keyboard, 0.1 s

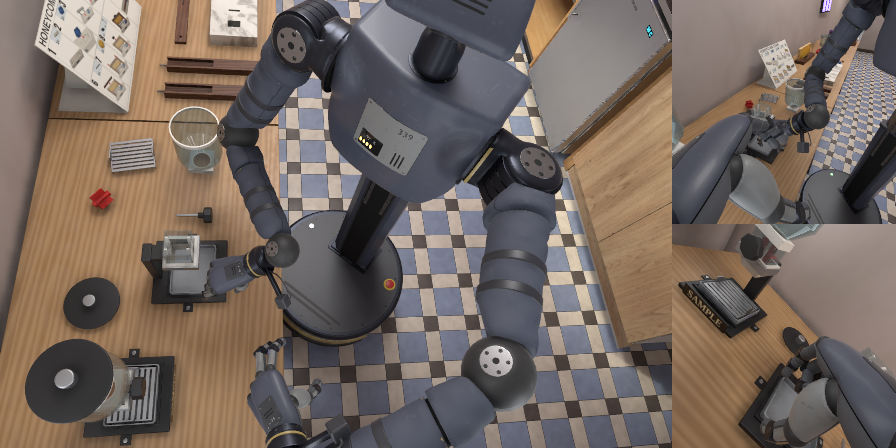R -107 1110 292, -20 98 -2, -93 -20 -30, 37, tips 15 9 124, 15 79 125, 6 44 74, -10 40 66, -22 39 59. L 55 838 99, 39 76 52, 74 8 -67, 76, tips 15 -1 124, 23 -92 125, 7 -92 126, -10 -40 65, -21 -39 59. Base. Camera 2020, 13 91 40, 99 -15 0

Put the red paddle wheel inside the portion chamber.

R> a11 r10 s6 q4 l1 x15 thumb 0 3 0 index 0 -5 0
